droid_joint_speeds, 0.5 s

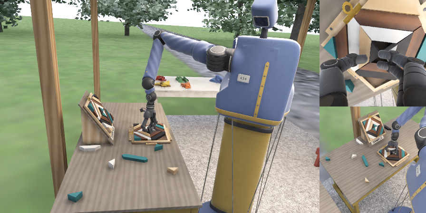R joints 65 116 -114 131 -43 -21 -82, 175 -651 892, 4 -2 -100, -100 9 -4, 24, tips 0 -25 159, 15 22 160, -15 22 160. Torso joints 861. Base. Camera 1479 119 1659, -83 -44 -35, -49 87 6

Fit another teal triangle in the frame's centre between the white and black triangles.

[-0.04, -0.35, 0.20, 0.18, -0.27, -0.13, -0.64, 0.84, 0.000, 0.002, 0.000, 0.000, 0.000, 0.000, 0.000, 0.000, 0.000, -0.005, 0.000, 0.000, 0.002]
